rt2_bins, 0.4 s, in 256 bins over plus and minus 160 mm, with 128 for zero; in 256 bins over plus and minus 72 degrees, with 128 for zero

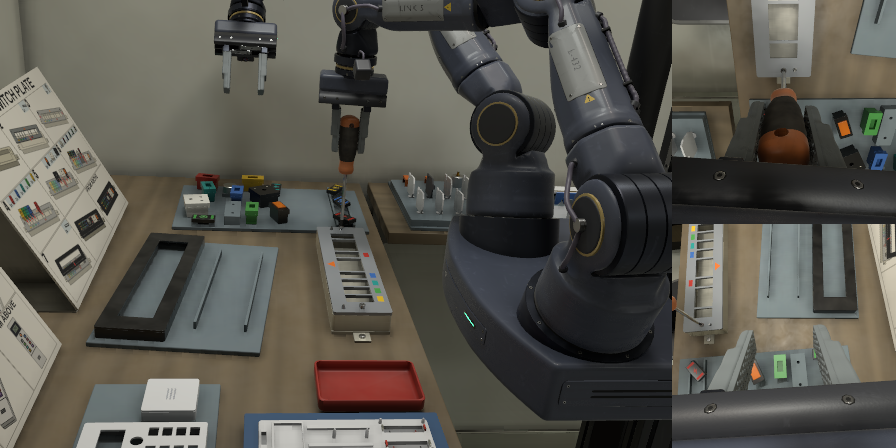R 499 -379 265, 1 67 -75, 100 -1 0, 49. L 319 -274 196, 1 0 -100, 100 -9 1, 33. Base. Camera 481 869 529, -12 -91 -38, -99 10 7

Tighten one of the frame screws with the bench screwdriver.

0 128 128 128 128 128 128 142 129 128 127 128 128 61 255 128 128 128
